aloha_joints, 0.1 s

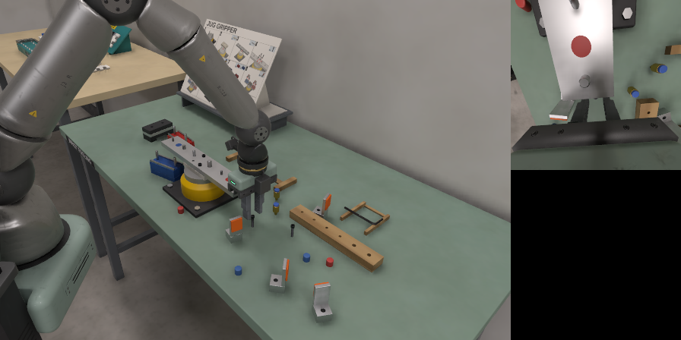R joints 76 35 9 111 -9 34 -103, 215 -446 851, 0 0 -100, 67 -74 0, 26. Torso joints 512. Base. Camera -528 -466 1433, 85 2 -53, 2 -100 0
[1.332, 0.615, 0.165, 1.945, -0.164, 0.596, -1.792, 0.23, 0.512, 0.000, 0.000, 0.000]

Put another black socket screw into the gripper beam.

[1.328, 0.634, 0.160, 1.945, -0.169, 0.576, -1.788, 0.23, 0.512, 0.000, 0.000, 0.000]
